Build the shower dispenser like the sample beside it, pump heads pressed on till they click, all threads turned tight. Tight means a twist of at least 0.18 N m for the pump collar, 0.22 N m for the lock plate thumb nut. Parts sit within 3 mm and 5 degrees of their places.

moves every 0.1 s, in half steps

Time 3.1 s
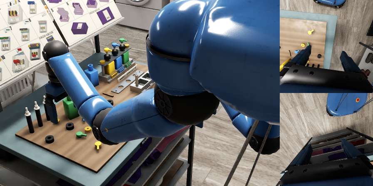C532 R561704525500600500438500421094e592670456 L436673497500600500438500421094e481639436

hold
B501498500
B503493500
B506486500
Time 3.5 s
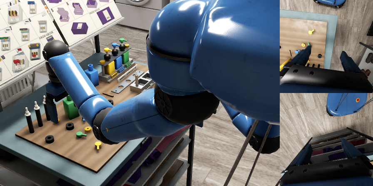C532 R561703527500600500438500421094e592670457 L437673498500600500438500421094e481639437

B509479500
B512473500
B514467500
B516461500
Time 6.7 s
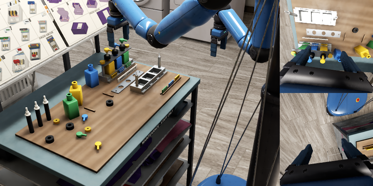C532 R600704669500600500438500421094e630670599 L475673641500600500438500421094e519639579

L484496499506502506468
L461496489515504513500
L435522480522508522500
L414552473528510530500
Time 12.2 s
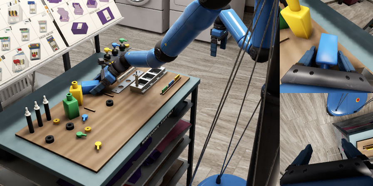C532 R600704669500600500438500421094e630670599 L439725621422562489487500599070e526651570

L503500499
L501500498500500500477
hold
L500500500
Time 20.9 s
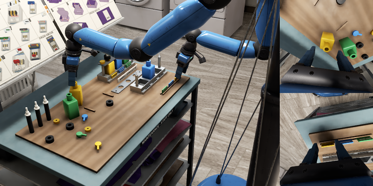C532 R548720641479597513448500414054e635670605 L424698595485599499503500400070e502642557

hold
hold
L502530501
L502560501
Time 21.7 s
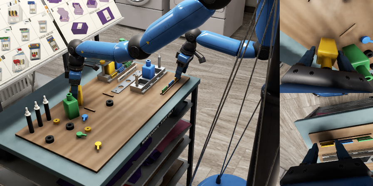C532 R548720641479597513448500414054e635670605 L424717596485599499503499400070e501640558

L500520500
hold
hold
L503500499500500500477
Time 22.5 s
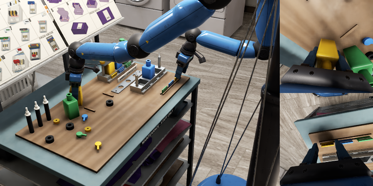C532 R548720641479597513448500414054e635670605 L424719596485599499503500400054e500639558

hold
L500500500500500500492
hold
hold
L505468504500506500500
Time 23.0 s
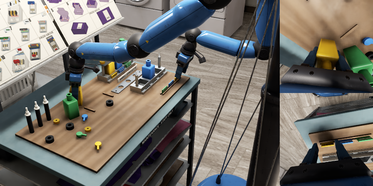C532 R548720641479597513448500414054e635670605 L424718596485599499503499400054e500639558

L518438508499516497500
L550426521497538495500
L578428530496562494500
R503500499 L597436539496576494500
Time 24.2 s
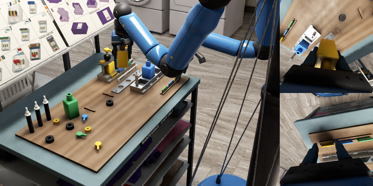C532 R548720641479597512448500414054e635670605 L479682618494598516400495493054e531660556

L613488542511588510500
L593528544496578499500
L567568539485562489500
L535598527485536487500
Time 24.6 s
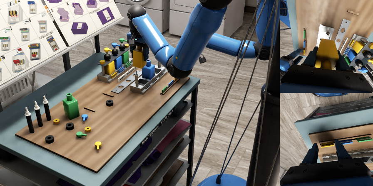C532 R549720641479597513448500414054e635670605 L499687626504599516413495548054e538662556

L513608513492514493500
L502592501
R501498498 L501564496
L501534496
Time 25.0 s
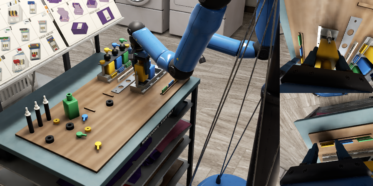C532 R548720641479597513448500414054e635670605 L501708628508599512416500554054e539663555

L501514498
hold
L499502502
hold
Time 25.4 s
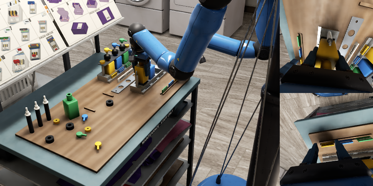C532 R548720641479597512448500414054e635670605 L501709628508599512416500554054e540663554

hold
L501510498
L499524497
L498530499
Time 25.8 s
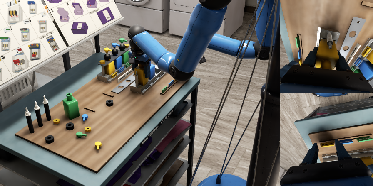C532 R548720641479597513448500414054e635670605 L501711628508599512416500554054e540663554

L499528502
L500524500
L500518500
L500510500
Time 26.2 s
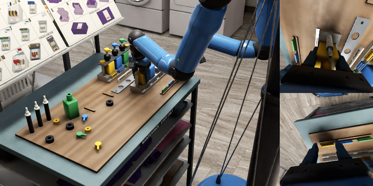C532 R548720641479597513448500414054e635670605 L501717628508599512416500554054e540663554

hold
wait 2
L500502500500500500511
hold
hold
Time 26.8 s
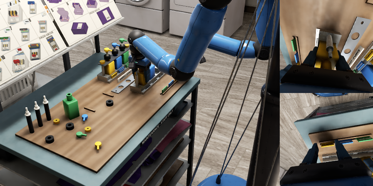C532 R548720641479597513448500414054e635670605 L501717628508599513416500554062e540663554

hold
hold
hold
R498506499500502500500 L502478501
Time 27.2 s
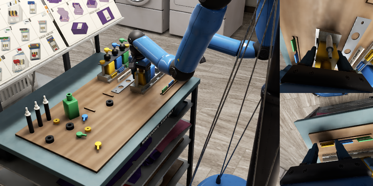C532 R548720641479597513448500415054e635670605 L501717628508599512416500554065e540663554

R494520500500504500500 L500442500
R491526501500504500500 L495408496498496499506
R496524501 L488388492498490499500
R500516500500500500487 L468394477498468499500
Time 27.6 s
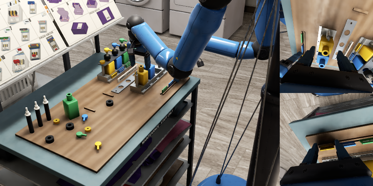C532 R547725641479597513446500416054e634670606 L499696626507599513412500548071e538662556

L437422454499436502500
R500502500 L413454437499412502500
L404480428498404499500
L400492426494402498500
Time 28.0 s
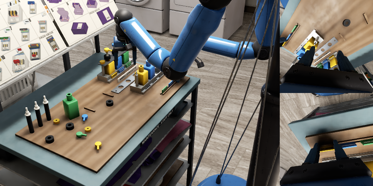C532 R547726641479597513446500416045e634670606 L480688613498599513401500484071e533662553

L402496427492400497500
R500500500500500500494 L401500429492400497500
L401502429491400497500
L404502428491400497500
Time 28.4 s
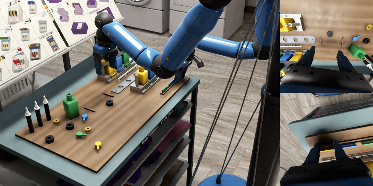C532 R547726641479597513446500416045e634670606 L461688599494600505432500426071e523658551

L402504427492400499500
L400506426495400503500
L401508429499402508500
L403512430500402513500
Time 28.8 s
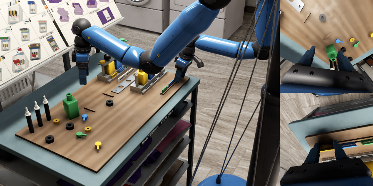C532 R547726641479597513446500416045e634670606 L436689581492600496511496401071e511652549

L405520430501402515500
L422530442502422513500
L453542465501454509500
L479538487501478504500
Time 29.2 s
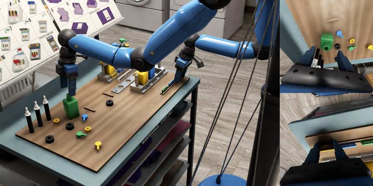C532 R547726641479597513446500416045e634670606 L422697570489599491557499418071e503647546

L496520499
hold
hold
hold
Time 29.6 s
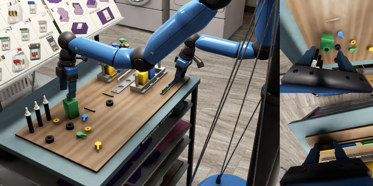C532 R547726641479597513446500416045e634670606 L422698570488599491558500419071e503647546

hold
R496462499
R484426490
R450424473
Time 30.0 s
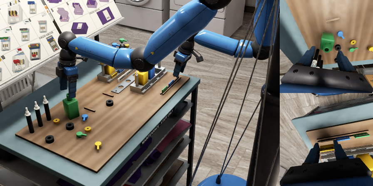C532 R544716640479597513446500416045e633670607 L422698570488599491558500419071e503647546

R416444455
R395466442
R386486437
R388510439
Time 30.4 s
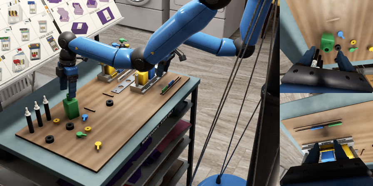C532 R521710627480597513446500416045e614670611 L422698570488599491558500419071e503647546

R398528445
R436544464499500502500
R475554485
R497540497
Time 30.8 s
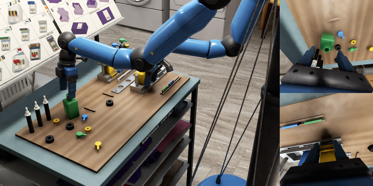C532 R509720621480597513446500416045e601667610 L422698570488599491558500419071e503647546

R502518501
hold
hold
hold
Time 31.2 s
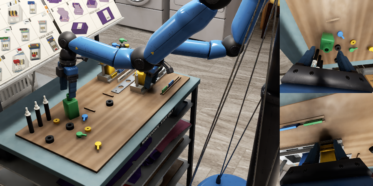C532 R509721621479597513446500416045e602667610 L422698570488599491558500419071e503647546

hold
R502504501
R502508501
R503512499
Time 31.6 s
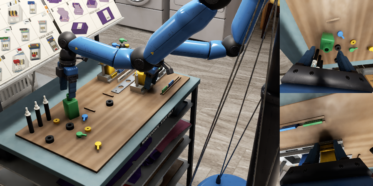C532 R510722621479597513446500416045e602667610 L422698570488599491558500419071e503647546

R501512498
R500510500
R500510500
hold
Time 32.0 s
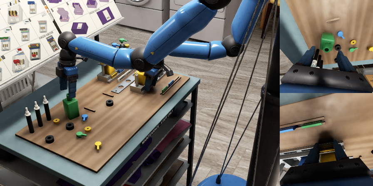C532 R510724621479597513446500416045e602667610 L422698570488599491558500419071e503647546

hold
R502502501500500500510
R500502500498500499508
hold
hold
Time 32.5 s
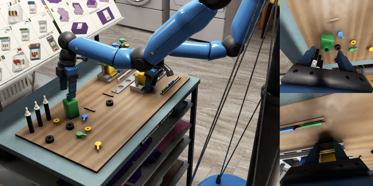C532 R510724621479597513446500416046e602667610 L422698570488599491558500419071e503647546

R500502500500500500500
R500500500
R502496501
R504466499
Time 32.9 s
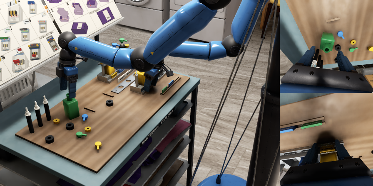C532 R510724621479597513446500416055e602667610 L422698570488599491558500419071e503647546

R514434503
R551438511
R594462521
R619488527
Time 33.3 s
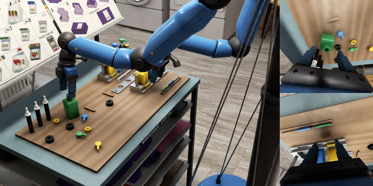C532 R520713623479597513446499416053e612669610 L422699570488599491558500419071e503647546

R621510530
R588530521
R547544510
R518532504
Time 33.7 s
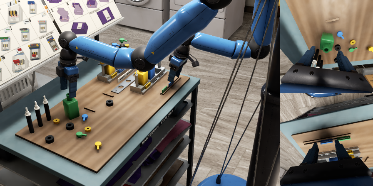C532 R539718627478597513446499416053e630670608 L423698570488599491558500419071e503647546

R504512501
hold
hold
hold
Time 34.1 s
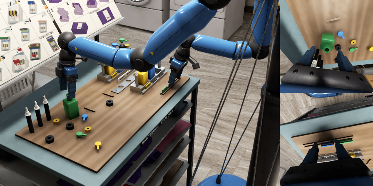C532 R540720627479597513446500416053e631670608 L422698570488599491558500419071e503647546

hold
hold
R502500501
hold
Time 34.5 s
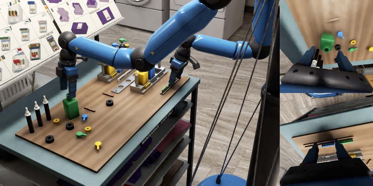C532 R540720628479597513446500416053e631670608 L422698570488599491558500419071e503647546

hold
hold
R494512500500498500500
R488526498
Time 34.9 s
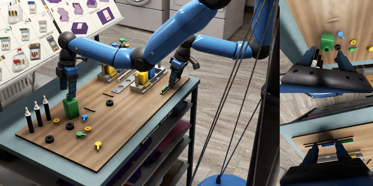C532 R540721628479597513446500416053e631670608 L422698570488599491558500419071e503647546

R490528499
R496522501
R500510500
R503502499502500501500
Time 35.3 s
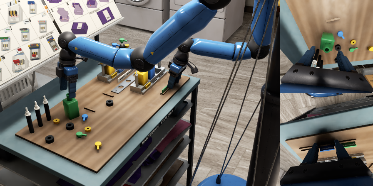C532 R538726628479597513447500415053e630670608 L422698570488599491558500419071e503647546

hold
R500500500500500500488
hold
hold
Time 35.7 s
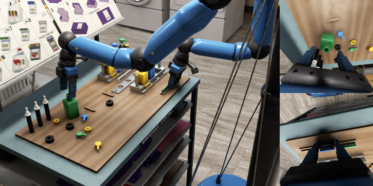C532 R538726627479597513447500415051e630670608 L422698570488599491558500419071e503647546

hold
hold
hold
R500500500500500500494
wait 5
R498500499
hold
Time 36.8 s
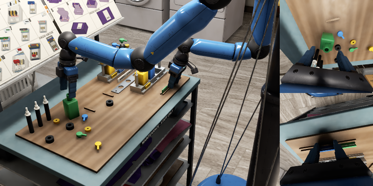C532 R538726627479597513447500415045e630670608 L422698570488599491558500419071e503647546

hold
R497472501
R488446504
R459442514
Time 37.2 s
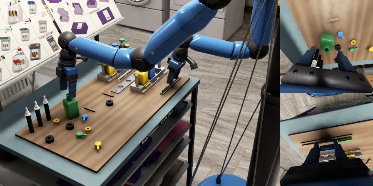C532 R536718628479597513447500415045e628670609 L422698570488599491558500419071e503647546

R430454525
R414478530
R417502527
R450526517
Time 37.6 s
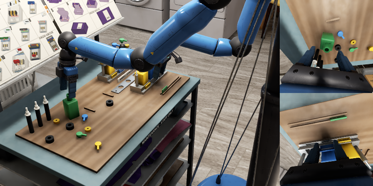C532 R519716634479597513447500415045e610669612 L422698570488599491558500419071e503647546

R485536506
R502528501
R504514499
R503504499
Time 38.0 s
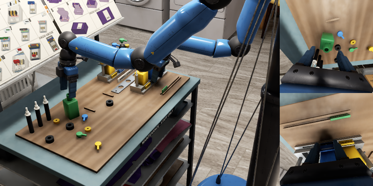C532 R519721634479597513447500415045e609669612 L422698570488599491558500419071e503647546

hold
hold
hold
R500500500
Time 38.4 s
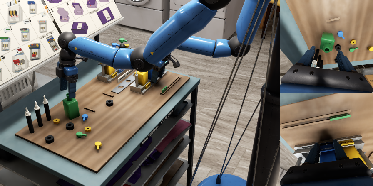C532 R518721634479597513447500415045e609669612 L422698570488599491558500419071e503647546

R502504501
R502508501
R500512500
R500512500
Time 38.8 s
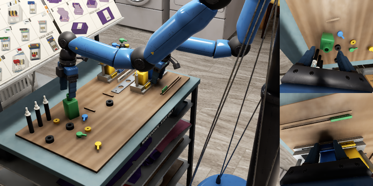C532 R518723634479597513447500415045e609669612 L422698570488599491558500419071e503647546

R500510500
R500510500
hold
hold
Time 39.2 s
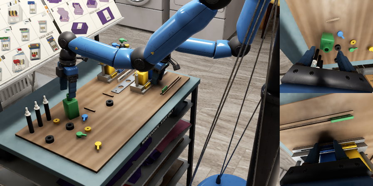C532 R518724635479597513447500415045e609669612 L422698570488599491558500419071e503647546

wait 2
R500502500500500500510
R500502500500500500508
hold
R500502500
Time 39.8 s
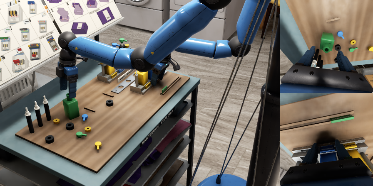C532 R518725634479597514447500415055e609669612 L422698570488599491558500419071e503647546

R501486498
R503460497
R513448481
R530458449
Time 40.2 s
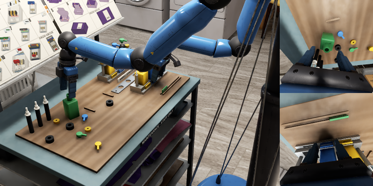C532 R519718633479597513447500415053e610669612 L422698570488599491558500419071e503647546

R544476424
R551496416
R543514428
R528528455
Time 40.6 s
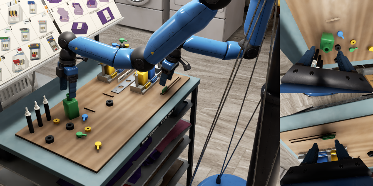C532 R529716616479597514447500415053e621670609 L422698570488599491558500419071e503647546

R513526479
R504514493
hold
hold
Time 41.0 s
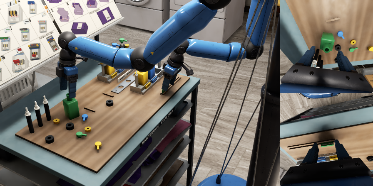C532 R531720614479597514447500415053e623670609 L422698570488599491558500419071e503647546

hold
R496514501
R491528501
R493528502499502497500
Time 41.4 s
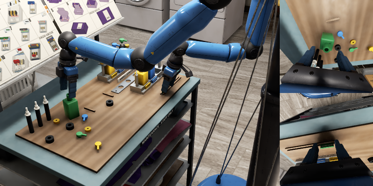C532 R530723614479597513447500415053e622670609 L422698570488599491558500419071e503647546

R497520501
R499510502500500500500
hold
hold
